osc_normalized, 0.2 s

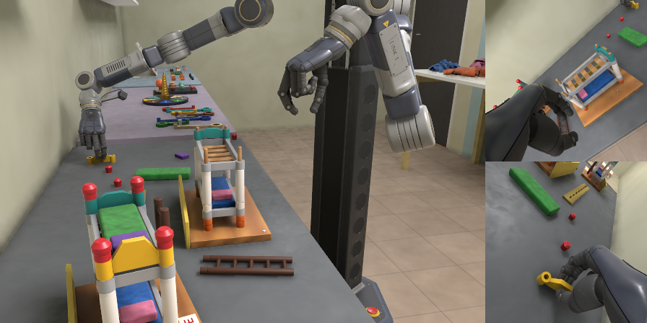R 485 -496 31, 0 0 -100, 42 91 0, 9, tips 15 35 124, 24 60 125, 6 58 125, -10 40 66, -21 39 60. L 364 218 262, 0 0 -100, -81 59 0, 25, tips 15 -27 124, 23 -67 126, 7 -67 125, -10 -40 66, -21 -39 59. Base. Camera 1021 748 426, -64 -70 -32, -73 68 -1

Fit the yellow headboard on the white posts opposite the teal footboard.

[0.000, 0.000, 0.000, 0.000, 0.000, 0.000, 0.96, 0.000, 0.014, 0.000, 0.000, -0.015, 0.000, 0.000, -0.019, 0.001, 0.000, 0.000, 0.000, 0.000, 0.000, 0.000, 0.000, 0.000, 0.000, 0.000, 0.000, 0.000, 0.47, 0.000, 0.000, 0.000, 0.000, 0.000, 0.000, 0.000, 0.000, 0.000, 0.000, 0.000, 0.000, 0.000, 0.000, 0.000, 0.000, 0.000, 0.000]
